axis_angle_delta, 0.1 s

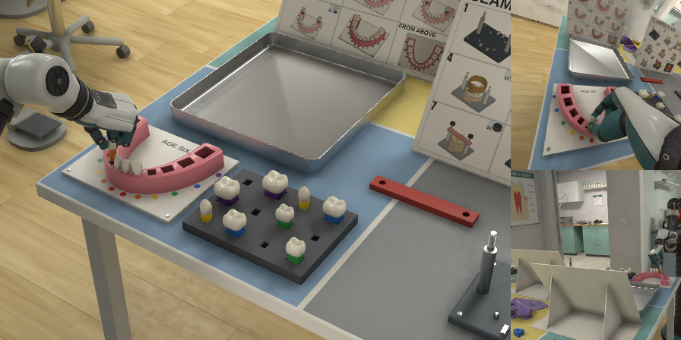R 509 -284 86, 18 21 -96, 75 -66 0, 2, tips 16 35 124, 16 58 125, 7 45 63, -11 43 55, -22 42 51. Base. Camera -440 -964 884, 73 32 -60, 39 -92 -2

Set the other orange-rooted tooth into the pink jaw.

position: 0.0 0.0 -0.6; rotation: 0.23 -0.97 0.04 0.1; gripper: 0.0; thumb: 0.1 1.1 -0.3; index: 0.2 -1.0 -0.3; middle: 0.0 0.0 0.0; ring: 0.0 0.0 0.0; little: 0.1 0.0 0.0
base: 0.0 0.0 0.0
